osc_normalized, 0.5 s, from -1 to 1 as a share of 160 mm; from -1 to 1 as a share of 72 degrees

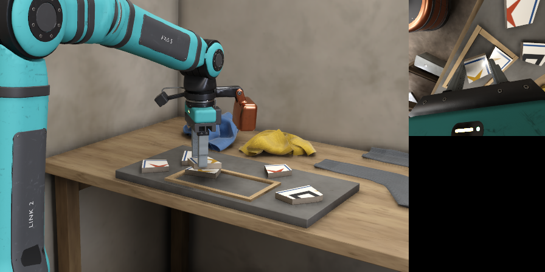R 633 111 77, 1 -1 -100, 59 81 0, 52. Camera -461 -848 532, 73 63 -27, 66 -75 2

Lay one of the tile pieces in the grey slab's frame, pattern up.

[-0.055, 0.120, -0.077, 0.001, -0.001, 0.354, 0.23]
